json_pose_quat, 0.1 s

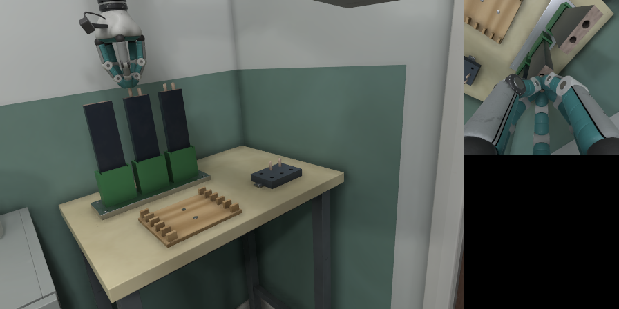R 684 -284 292, 0 0 -100, 76 -65 0, 2, tips 0 -8 146, 9 -3 147, 5 8 147, -6 8 148, -8 -2 147. Base. Camera 86 246 337, 51 -80 -31, -86 -50 -10
{"arm": {"position": [0.684, -0.284, 0.292], "rotation": [0.002, -0.908, -0.419, 0.001], "gripper": 0.002, "thumb": [0.000, -0.008, 0.146], "index": [0.009, -0.003, 0.147], "middle": [0.005, 0.008, 0.147], "ring": [-0.006, 0.008, 0.148], "little": [-0.008, -0.002, 0.147]}, "base": [0.000, 0.000, 0.000]}

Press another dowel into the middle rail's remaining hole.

{"arm": {"position": [0.685, -0.285, 0.285], "rotation": [0.002, -0.908, -0.419, 0.000], "gripper": 0.010, "thumb": [0.000, 0.006, 0.138], "index": [-0.016, 0.005, 0.130], "middle": [-0.008, -0.014, 0.128], "ring": [0.010, -0.015, 0.129], "little": [0.015, 0.006, 0.129]}}
